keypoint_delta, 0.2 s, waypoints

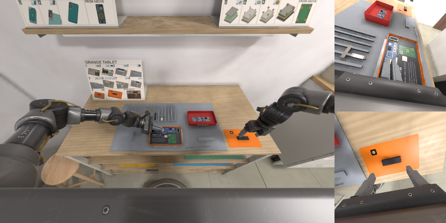R 471 588 289, 0 100 0, 100 0 1, 86. L -44 640 356, 84 55 0, 2 -4 -100, 4. Base. Head 0 52. Camera 668, 0 79 62, 100 0 0

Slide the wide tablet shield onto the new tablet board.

R500500500501501500501501500 L502500502501500495500500504 B500500500
